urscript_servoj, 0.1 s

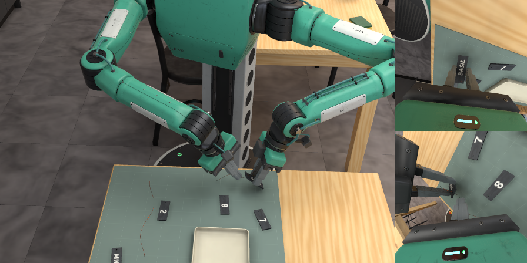R joints 79 -8 -91 69 -77 65 5, 504 278 46, -27 45 -85, 86 -29 -42, 0. L joints 94 77 -108 122 89 -58 164, 490 332 45, 18 -30 -94, 86 50 1, 24. Torso joints 563. Camera 1530 641 1071, -71 -33 -63, -42 91 0
servoj([1.3867, -0.1428, -1.5814, 1.2028, -1.3433, 1.1333, 0.0831]) # right
rq_move(255) # right
servoj([1.6424, 1.3406, -1.8788, 2.1239, 1.5477, -1.0102, 2.8560]) # left
rq_move(200) # left
set_torso([0.563])

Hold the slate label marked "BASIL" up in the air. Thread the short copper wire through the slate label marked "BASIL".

servoj([1.3857, -0.1440, -1.5819, 1.1995, -1.3427, 1.1343, 0.0812]) # right
rq_move(200) # right
rq_move(255) # left
